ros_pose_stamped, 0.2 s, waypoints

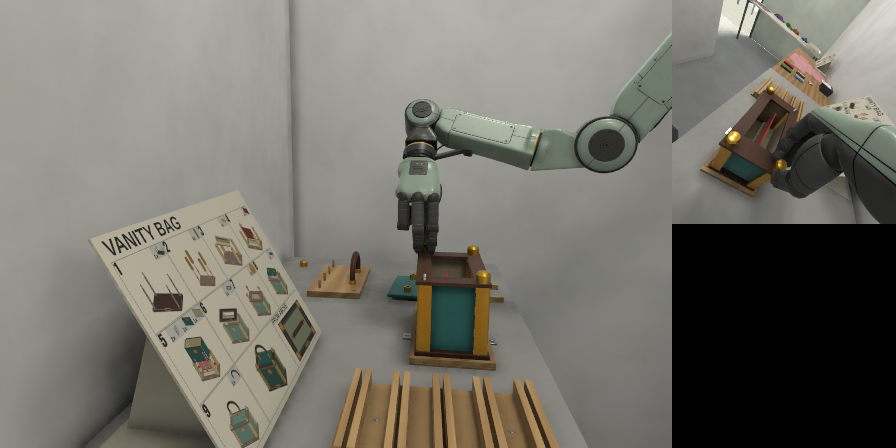R 608 131 156, 0 0 -100, -17 99 0, 15, tips 19 36 149, 31 70 151, 8 71 150, -13 48 80. Base. Camera 389 1086 373, 38 -91 -18, -92 -39 -1
pose: {position: {x: 0.6079, y: 0.1307, z: 0.1564}, orientation: {x: -0.083, y: 0.997, z: -0.002, w: 0.001}}
gripper: {position: 0.0151}
thumb: {thumb_x: 0.0195, thumb_y: 0.0362, thumb_z: 0.1489}
index: {index_x: 0.0314, index_y: 0.0700, index_z: 0.1507}
middle: {middle_x: 0.0082, middle_y: 0.0707, middle_z: 0.1504}
ring: {ring_x: -0.0135, ring_y: 0.0483, ring_z: 0.0797}
base: {forward: 0.0000, left: 0.0000, turn_left: 0.000}

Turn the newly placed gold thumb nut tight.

pose: {position: {x: 0.6082, y: 0.1302, z: 0.1562}, orientation: {x: -0.083, y: 0.997, z: -0.002, w: 0.001}}
gripper: {position: 0.0001}
thumb: {thumb_x: 0.0205, thumb_y: 0.0492, thumb_z: 0.1459}
index: {index_x: 0.0304, index_y: 0.0640, index_z: 0.1487}
middle: {middle_x: 0.0082, middle_y: 0.0677, middle_z: 0.1484}
ring: {ring_x: -0.0135, ring_y: 0.0483, ring_z: 0.0767}
